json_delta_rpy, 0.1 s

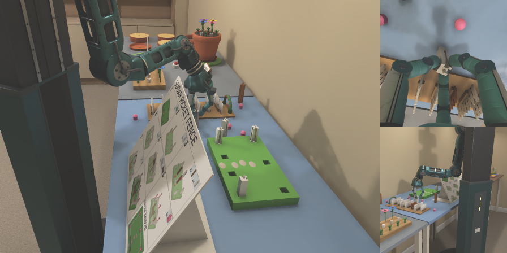R 266 301 62, 0 0 -100, -96 -27 0, 18, tips 0 -16 152, 16 9 152, -15 9 153. Base. Camera 504 -611 559, -24 83 -51, 95 30 5

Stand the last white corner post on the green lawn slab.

{"arm": {"grip": 0.01, "thumb": {"thumb_x": 0.0, "thumb_y": 1.2, "thumb_z": -0.1}, "index": {"index_x": -1.3, "index_y": -0.7, "index_z": -0.5}, "middle": {"middle_x": 1.4, "middle_y": -1.3, "middle_z": -0.8}}}
